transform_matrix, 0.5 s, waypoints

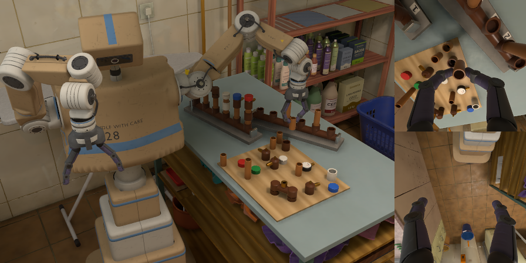R 383 -144 1116, 0 0 -100, 0 100 0, 126, tips 0 -74 146, 0 74 147. L 92 664 934, 0 -3 -100, 15 99 -2, 16, tips 0 15 144, 0 -18 145. Base. Camera 1363 -180 1826, -80 28 -53, 35 94 -4
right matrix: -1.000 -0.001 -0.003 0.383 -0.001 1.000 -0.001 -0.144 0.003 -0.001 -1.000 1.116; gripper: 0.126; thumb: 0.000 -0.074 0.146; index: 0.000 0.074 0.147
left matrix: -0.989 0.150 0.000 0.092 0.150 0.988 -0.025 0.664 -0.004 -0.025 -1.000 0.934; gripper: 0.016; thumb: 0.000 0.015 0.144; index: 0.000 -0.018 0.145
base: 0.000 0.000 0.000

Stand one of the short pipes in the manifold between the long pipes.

right matrix: -1.000 -0.001 -0.002 0.383 -0.001 1.000 -0.001 -0.144 0.002 -0.001 -1.000 1.116
left matrix: -0.986 0.166 -0.005 0.028 0.166 0.986 -0.025 0.746 0.001 -0.026 -1.000 0.932; gripper: 0.001; thumb: 0.000 -0.023 0.117; index: 0.000 0.036 0.100
